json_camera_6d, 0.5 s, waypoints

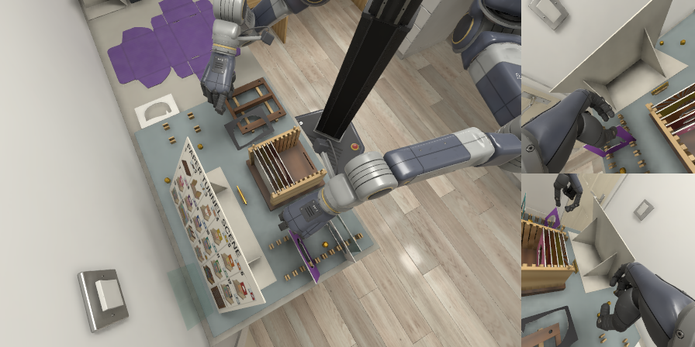R -99 -194 689, -5 49 87, -27 83 -48, 22, tips 16 21 106, 17 73 107, 6 43 74, -10 40 66, -21 39 60. L 87 108 603, 3 31 95, 89 -45 12, 17, tips 15 -31 124, 23 -63 125, 6 -63 125, -10 -40 64, -21 -38 58. Base. Camera 813, -1 -33 -94
{"right": {"position": [-0.099, -0.194, 0.689], "rotation": [0.961, 0.264, -0.086, -0.272, 0.833, -0.481], "gripper": 0.022, "thumb": [0.016, 0.021, 0.106], "index": [0.017, 0.073, 0.107], "middle": [0.006, 0.043, 0.074], "ring": [-0.010, 0.040, 0.066], "little": [-0.021, 0.039, 0.060]}, "left": {"position": [0.087, 0.108, 0.603], "rotation": [-0.462, -0.838, 0.289, 0.886, -0.447, 0.120], "gripper": 0.017, "thumb": [0.015, -0.031, 0.124], "index": [0.023, -0.063, 0.125], "middle": [0.006, -0.063, 0.125], "ring": [-0.010, -0.040, 0.064], "little": [-0.021, -0.038, 0.058]}, "base": [0.000, 0.000, 0.000]}

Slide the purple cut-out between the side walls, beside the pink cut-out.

{"right": {"position": [-0.099, -0.193, 0.689], "rotation": [0.961, 0.263, -0.087, -0.272, 0.833, -0.482], "gripper": 0.023, "thumb": [0.016, 0.021, 0.106], "index": [0.017, 0.073, 0.107], "middle": [0.006, 0.044, 0.074], "ring": [-0.010, 0.040, 0.065], "little": [-0.021, 0.039, 0.060]}, "left": {"position": [0.100, 0.220, 0.625], "rotation": [-0.438, -0.849, 0.297, 0.894, -0.445, 0.045], "gripper": 0.018, "thumb": [0.015, -0.030, 0.124], "index": [0.023, -0.063, 0.125], "middle": [0.006, -0.063, 0.125], "ring": [-0.010, -0.040, 0.066], "little": [-0.021, -0.039, 0.059]}, "base": [0.000, 0.000, 0.000]}
